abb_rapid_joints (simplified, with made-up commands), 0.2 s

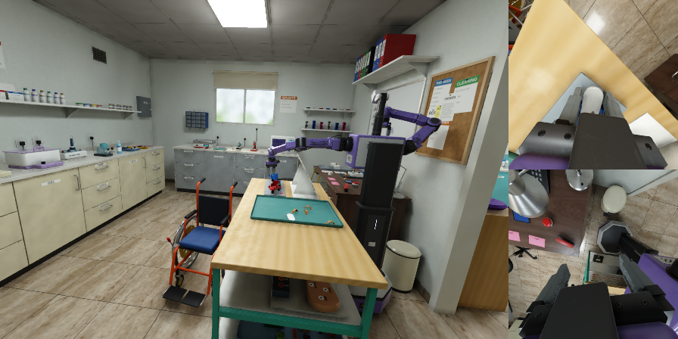R joints 156 52 64 112 90 128 -100, 360 -200 461, 0 0 -100, -94 -35 0, 94. L joints 95 100 64 64 -57 -84 17, 285 750 70, 0 0 -100, 49 -87 0, 43. Torso joints 823. Base. Camera -1600 781 523, 97 6 -22, 8 -100 5
T_ROB_R: MoveAbsJ [155.7,51.7,64.2,112.2,89.7,128.3,-99.8], v10, fine, tool0;
T_ROB_R: g_MoveTo 94.0;
T_ROB_L: MoveAbsJ [95.1,99.8,64.2,64.1,-56.9,-84.0,16.7], v10, fine, tool0;
T_ROB_L: g_MoveTo 42.9;
Set_torso [823.2];
Set_base [0.0,0.0,0.0];

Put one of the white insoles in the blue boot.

T_ROB_R: MoveAbsJ [155.6,51.6,64.1,112.0,89.7,128.3,-99.8], v10, fine, tool0;
T_ROB_L: MoveAbsJ [94.5,92.4,60.9,54.6,-51.3,-82.9,12.9], v200, fine, tool0;
Set_base [0.1,0.0,0.0];
